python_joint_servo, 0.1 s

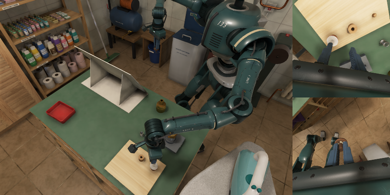R joints 102 50 -99 123 -84 86 52, 372 -176 200, 0 -1 -100, 35 -94 1, 11. L joints 70 54 -71 57 78 -86 1, 539 478 87, 0 0 -100, -1 -100 0, 45. Torso joints 431. Base. Camera 628 775 805, -13 -65 -75, -98 19 1
right.servo_j([1.774, 0.873, -1.723, 2.145, -1.462, 1.509, 0.904])
right.gripper.move(0.011)
left.servo_j([1.213, 0.934, -1.235, 0.994, 1.366, -1.493, 0.026])
left.gripper.move(0.045)
torso.move(0.431)
base.move(0.000, 0.000, 0.000)

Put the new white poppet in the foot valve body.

right.servo_j([1.774, 0.873, -1.723, 2.145, -1.462, 1.509, 0.903])
right.gripper.move(0.009)
left.servo_j([1.211, 0.942, -1.225, 0.928, 1.364, -1.487, -0.048])
